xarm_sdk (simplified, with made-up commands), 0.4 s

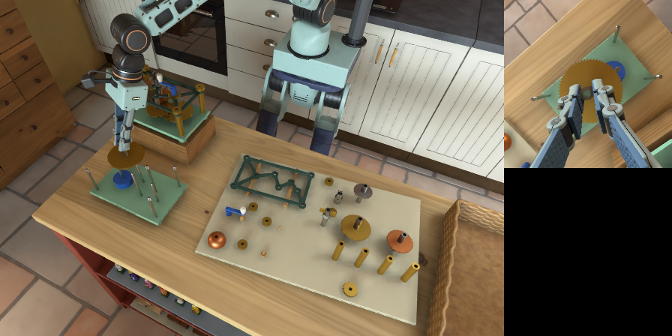R 698 -276 1050, 32 -15 -94, -43 -90 0, 15. Base. Camera 1118 289 1703, -58 -26 -77, -43 90 1
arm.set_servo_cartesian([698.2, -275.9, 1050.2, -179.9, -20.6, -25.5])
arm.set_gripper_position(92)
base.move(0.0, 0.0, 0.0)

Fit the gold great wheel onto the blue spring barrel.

arm.set_servo_cartesian([699.2, -332.5, 1032.7, -180.2, -20.9, -30.4])
arm.set_gripper_position(1)
base.move(-0.2, 0.2, 0.0)
